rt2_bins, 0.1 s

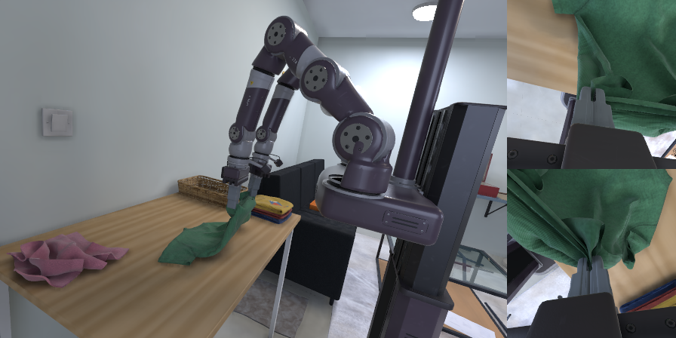R 399 -73 194, 6 10 -99, 89 -45 0, 4. L 393 95 195, 0 0 -100, 9 -100 0, 4. Base. Camera 69 758 463, 37 -91 -19, -91 -40 14

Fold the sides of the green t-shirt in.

0 128 128 129 128 128 128 244 128 128 129 128 128 128 245 128 128 128
